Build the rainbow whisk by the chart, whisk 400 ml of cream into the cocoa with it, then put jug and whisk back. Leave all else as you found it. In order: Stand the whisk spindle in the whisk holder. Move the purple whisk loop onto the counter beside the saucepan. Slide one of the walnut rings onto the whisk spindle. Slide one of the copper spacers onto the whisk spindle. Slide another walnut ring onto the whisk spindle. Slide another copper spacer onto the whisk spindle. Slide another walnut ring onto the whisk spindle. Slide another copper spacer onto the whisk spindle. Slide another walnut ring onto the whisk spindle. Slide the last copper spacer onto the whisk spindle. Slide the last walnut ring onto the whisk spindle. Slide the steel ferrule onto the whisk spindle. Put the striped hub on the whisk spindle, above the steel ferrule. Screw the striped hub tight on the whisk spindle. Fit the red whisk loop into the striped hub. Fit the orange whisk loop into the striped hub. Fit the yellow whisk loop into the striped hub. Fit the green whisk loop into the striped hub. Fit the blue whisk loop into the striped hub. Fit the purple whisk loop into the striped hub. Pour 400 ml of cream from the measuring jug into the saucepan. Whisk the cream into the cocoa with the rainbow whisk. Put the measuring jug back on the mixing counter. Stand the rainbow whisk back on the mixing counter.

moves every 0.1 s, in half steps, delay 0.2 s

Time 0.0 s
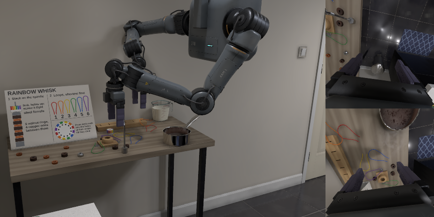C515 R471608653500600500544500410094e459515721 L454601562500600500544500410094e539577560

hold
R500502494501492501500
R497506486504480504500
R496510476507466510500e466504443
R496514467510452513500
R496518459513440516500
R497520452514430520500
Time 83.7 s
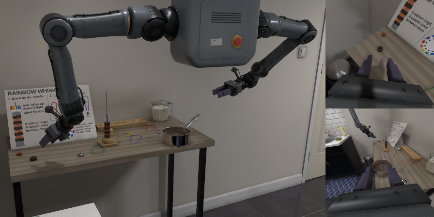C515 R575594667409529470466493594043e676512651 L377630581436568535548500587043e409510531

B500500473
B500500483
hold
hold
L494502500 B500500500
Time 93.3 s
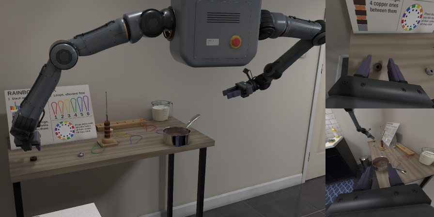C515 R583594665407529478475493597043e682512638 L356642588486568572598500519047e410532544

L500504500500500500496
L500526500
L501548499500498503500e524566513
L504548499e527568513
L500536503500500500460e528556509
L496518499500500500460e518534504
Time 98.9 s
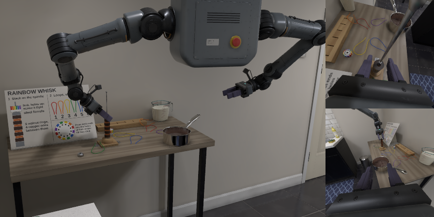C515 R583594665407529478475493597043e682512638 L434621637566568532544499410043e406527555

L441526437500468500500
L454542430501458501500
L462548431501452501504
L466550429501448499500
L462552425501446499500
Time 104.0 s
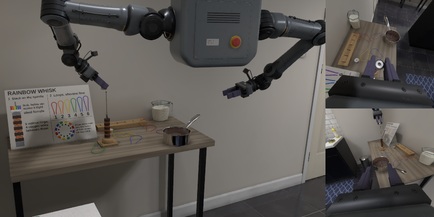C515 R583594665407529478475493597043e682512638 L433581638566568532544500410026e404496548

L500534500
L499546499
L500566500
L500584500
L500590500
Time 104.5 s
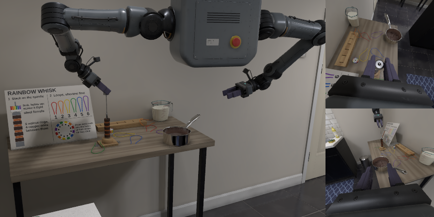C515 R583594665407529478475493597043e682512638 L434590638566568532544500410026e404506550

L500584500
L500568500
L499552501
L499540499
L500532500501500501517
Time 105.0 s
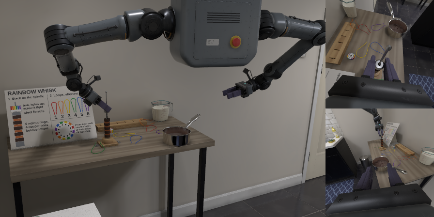C515 R583594665407529478475493597043e682512638 L434612638566568532544499410026e405523553

L500518500
hold
hold
hold
hold
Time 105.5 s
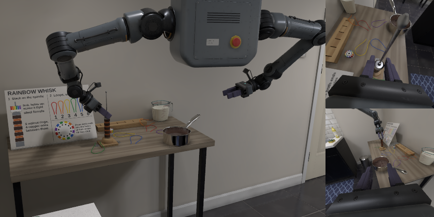C515 R583594665407529478475493597043e682512638 L434618638565568533544500410043e406526554

L494498497
L469494486
L441488471497496500500
L428476467496482501500
L429468469493466504500
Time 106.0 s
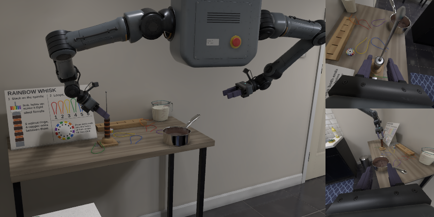C515 R583594665407529478475493597043e682512638 L427616635565569533546500411043e405523553

L434460470487452507500
L436452476487442507500e503364486
L434444476486434506500e514376483
L428442470483428506500
L427442466482428504500
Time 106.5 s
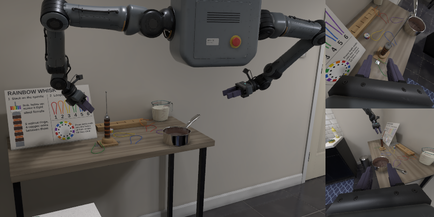C515 R583594665407529478475493597043e682512638 L408604627541577550581495442043e405491547

L427442466483428503500
L427442463483428500500
L429444463483428497500
L434448464483432494500
L441452466484440493500
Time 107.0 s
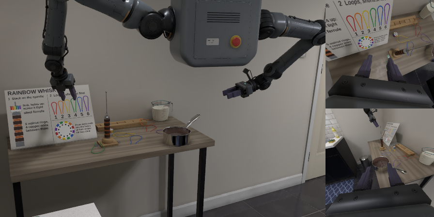C515 R583594665407529478475493597043e682512638 L388588617503586551599491509043e414469542

L451460473487450496500
L462468479489460497500
L473478484492470497500
L482484490496482499500
L492492494497492500500
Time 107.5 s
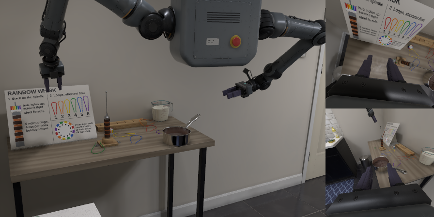C515 R583594665407529478475493597043e682512638 L375578610487592538585491552043e419461540

hold
L500500500500500500500
hold
hold
B500495496
B501485487
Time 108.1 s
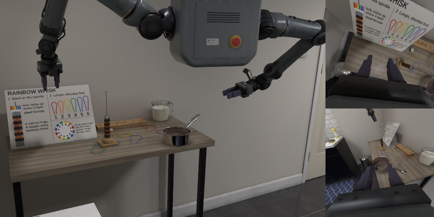C515 R583594665407529478475493597043e682512638 L374577609485592536583491556043e419461540

B501473477
B501463468
B500454461
B500446455
B500441450
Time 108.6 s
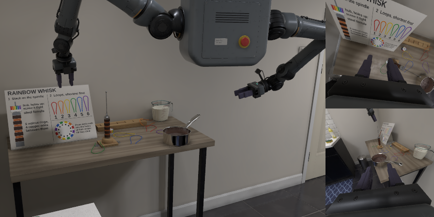C515 R607594666405529487485493599043e703512630 L393577631489592538588491547043e431461558

B500437446
B500436445
B499437446
B499440448
B500445452
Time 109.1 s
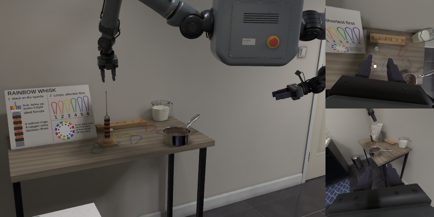C515 R657594660404529507505493600043e744512606 L441577670497592539596491528043e463461591

B500451458
B500459465
B501469473
B501480482
B500491492
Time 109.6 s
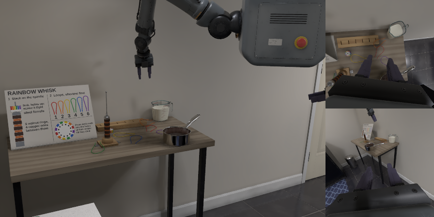C515 R694594649407529521520493598043e770512583 L481577691503592539599491513043e491461610

hold
hold
hold
hold
hold
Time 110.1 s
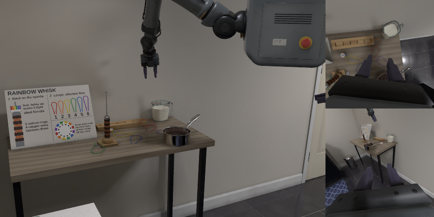C515 R696594648407529523522493597043e772512580 L484577693503592539599491512043e493461611

hold
L477526494500490500500
L456554487500480503500
L442572481500474503500
L432578480500470503500
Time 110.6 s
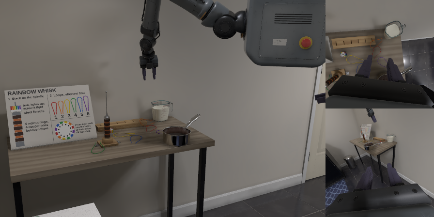C515 R696594648407529523522493597043e772512580 L479583692500592539598492519043e491464613

L429582480499468504500
L428584478499468504512
L429586477501468504500
L429586477500468506500
L429584477499468504500
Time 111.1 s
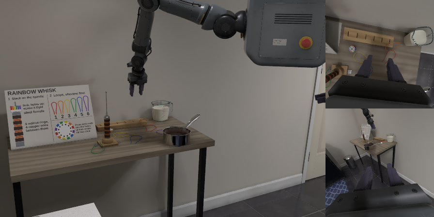C515 R696594648407529523522493597043e772512580 L460606686486592537588494547044e485481618

L429582477499468504500
L429584477499468504500
L429584477499468504500
L432580477499468504500
L439574478499470504500
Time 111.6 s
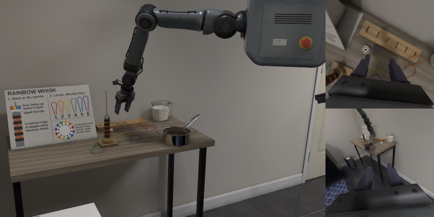C515 R696594648407529523522493597043e772512580 L440629680473592529570498571055e483504623

L453556484500478503500
L469536489500486503500
L483518494499492501500
L494506500
hold
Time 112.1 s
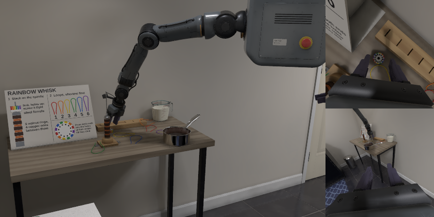C515 R696594648407529523522493597043e772512580 L430643676467592522556500583055e485520626

hold
L500524500501500501496
L500546500
L503550500
L500534500
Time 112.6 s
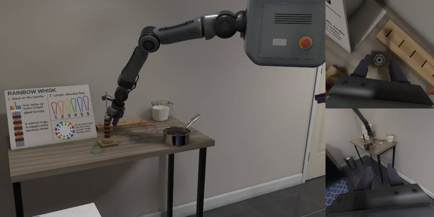C515 R696594648407529523522493597043e772512580 L429648676466591523556500583055e486526626

L497516500500500500460
L499504499500500500460
L500502500500500500463
L503494500
L507462501500494500500
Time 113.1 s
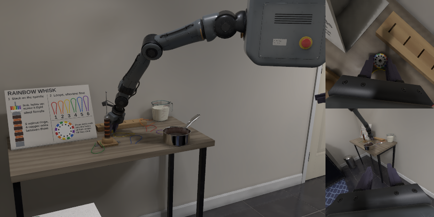C515 R696594648407529523522493597043e772512580 L429653676466591523556500583035e488531627

L516430504500486500500
L540430512500468500500
L572450519499448499500
L597458525499434499500
L609456527500426500500
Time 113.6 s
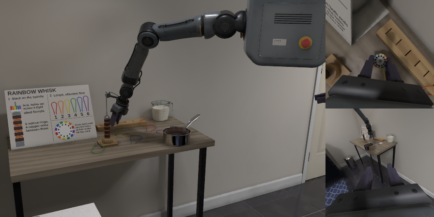C515 R696594648407529523522493597043e772512580 L438639678462591514534500594035e484516626

L610452529499422501500
L613452529497420500500
L612454527499424499500
L603458525499430499500e531538560
L578470519497446500500e528512560
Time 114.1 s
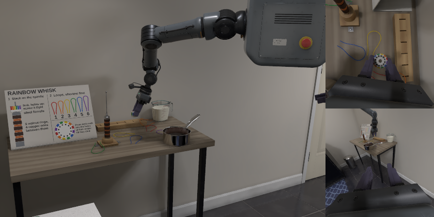C515 R696594648407529523522493597043e772512580 L469626686462592486464499593035e488523634

L552480516499464501500e521490552
L538484510500474500500e514474542
L540484509499474499500e514466540
L548482512499468499500e520464548
L552478513500464500500e521462547
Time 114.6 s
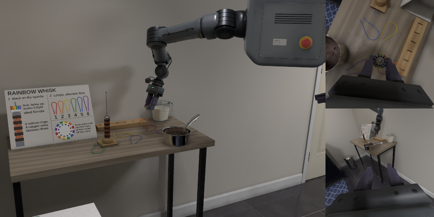C515 R696594648407529523522493597043e772512580 L484620689470591473433500574035e494520648

L564474516500456500500e527464550
L589466522499440499500e536460557
L610456529499428499500e541458558
L619452532500424500500e537460548
L619454532499422499500e531462537
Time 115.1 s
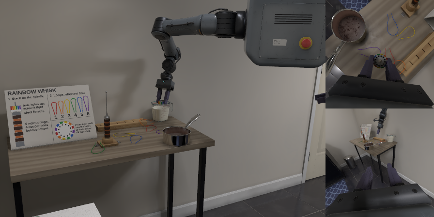C515 R696594648407529523522493597043e772512580 L506611695487592462405500532035e502509662

L616458532499424499500e525468526
L606460530499432499500e513474516
L589466527500442497500e504482504
L569474522500454497500e501492499
L548484514501470499500e499502496
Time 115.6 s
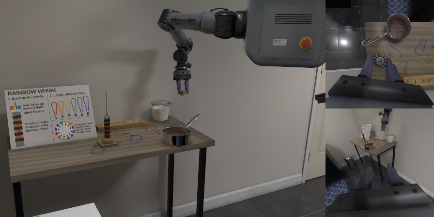C515 R696594648407529523522493597043e772512580 L535600703513591462406499467035e508500668

L528490509500482500500e499502499
L513496504
hold
hold
hold
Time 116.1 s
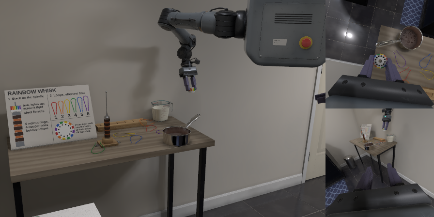C515 R696594648407529523522493597043e772512580 L543597705519591464412500452035e507500668

hold
R500498500 L500498500
R500488500e500490500 L500490500e497490497
R500474500e500474500 L500474500e499474499
R500462500e500462500 L500460500e499462499
R500452500e499456496 L500452500e497458497
R500452500e500456494 L500454500e497458497
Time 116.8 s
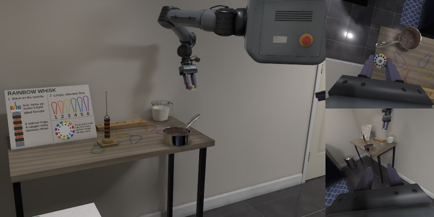C515 R696589648407529523522493597043e772506580 L543592705519591464412500452035e507495668

R500460500e500462497 L500460500e499460499
R500466500e500466500 L500464500e500464500
R500468500e500466503 L500468500e500466500
R500462500e500464500 L500464500e499464499
R500464500e500464500 L500466500e499464499
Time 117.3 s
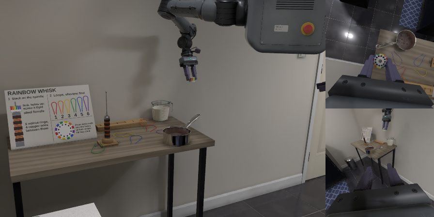C515 R696577648407529523522493597043e772496579 L543580705519591464412500452035e507484667

R500466500e500466500 L500466500e499464499
R500470500e500468503 L500468500e499468499
R500468500e499468501 L500466500e499468499
R500470500e500468503 L500470500e500468500
R500480500e499474507 L500480500e501470501
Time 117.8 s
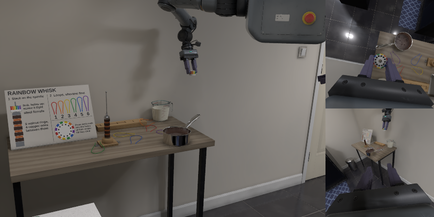C515 R696568648407529523522493597043e772486579 L543571705519591464412500452035e507475667

hold
hold
hold
hold
hold
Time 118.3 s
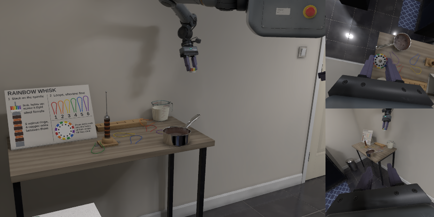C515 R696565648407529523522493597043e772483580 L543568705519591464412500452035e507471668

B500502502
B500509507
B499519516
B498530525
B497540533
B496549540
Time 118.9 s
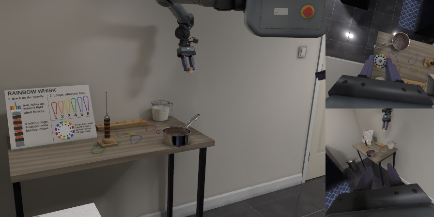C515 R689565651406529519518493598043e765483588 L533568703520591465414500449035e496471663

B496556546
B495560550
B494563553
B494564554
B495563553
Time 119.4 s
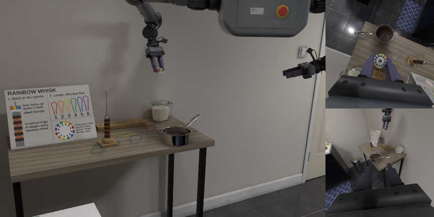C515 R647565662404529503501493600043e731483614 L485568687526591469424500435035e453471640

B495560550
B496555546
B496548540
B497540534
B498530526
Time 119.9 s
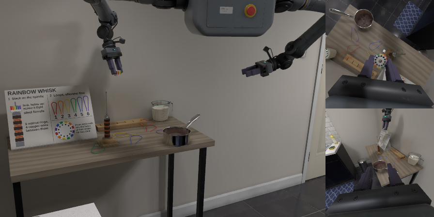C515 R598565666405529484482493598043e692483634 L434568659532591475438500422035e414471608

B499519517
B500509507
hold
hold
hold
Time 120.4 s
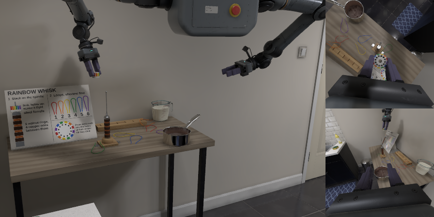C515 R580565665407529478475493597043e679483639 L418568646533591477444500417035e404471597

hold
L501530496
L506558492500498500500
L507558490
L503542494
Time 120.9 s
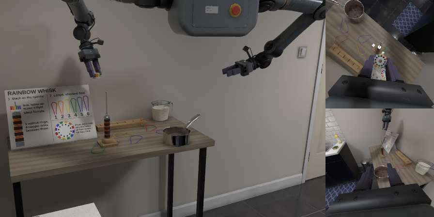C515 R581565665407529478475493597043e680483639 L419573646533591476443499418035e404474598

L501522499
hold
hold
hold
L518500487
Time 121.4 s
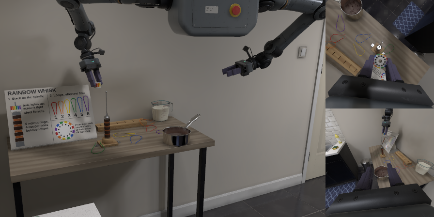C515 R581565665407529478475493597043e680483639 L419581645533591477444500417035e404477598

L535500476
L543502472
L540500475
L534504478500500497500
L526508483
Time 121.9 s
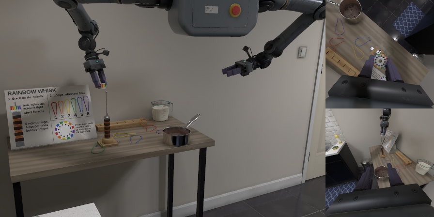C515 R581565665407529478475493597043e680483639 L428581639533592477444500417035e402478592

L514516492e500502500
L504524499e503504508
L500534500
L500546500
L500568500e508540520
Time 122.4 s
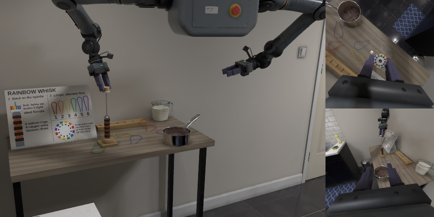C515 R581565665407529478475493597043e680483638 L431586637534591477444500417035e402480593

L500586500
L500590500
L500584503
L500562500e514546511
L500540500501502501500
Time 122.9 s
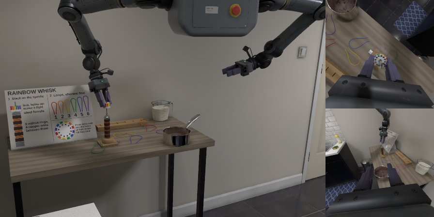C515 R581565665407529478475493597043e680483639 L431609637535591477444500417035e406492600

L499520499501520501500
L499506501501544501500
L501504501501572501500
L503504500500592500500
L503504500500600500500
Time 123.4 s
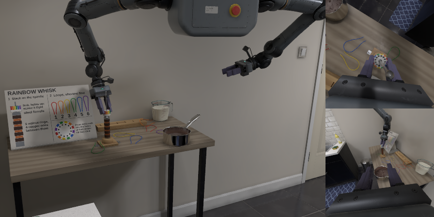C515 R581565665407529478475493597043e680483639 L431614637525591468421501439035e411496608

L501504499500600500500
L501504499501600501500
L501504499501602501500e520502526
L501504499500602500500e508512506
L501504499500600500500
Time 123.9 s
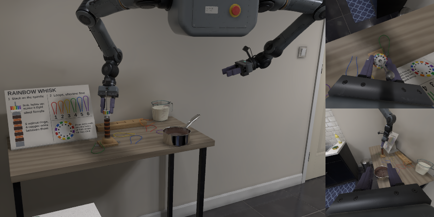C515 R581565665407529478475493597043e680483639 L432614637488591461404500529035e420494622

L500504497501600499500e496504493
L500504497501602499500e486510477
L501504496500602500500e476516462
L503504497500600500500e466518443
L501504499501596499500e457516422
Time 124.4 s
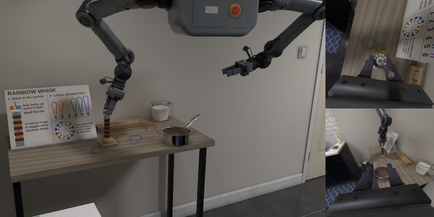C515 R581565665407529478475493597043e680483639 L432614637461591487469500595035e417497618

L500504497500590497500e454500416
L500504497500582497500e457488416
L501504499500576500500
L500504497500572500500
L500504497501572499500
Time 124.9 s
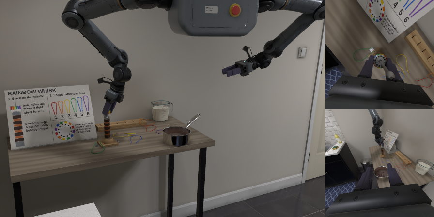C515 R581565665407529478475493597043e680483639 L432614637464591520549500587035e407496598

L500504497501574499500e478474438
L501504499500574500500e481490424
L501504499499580499500e486500415
L500504497500590497500e491500417
L500504497501596499500e496504425
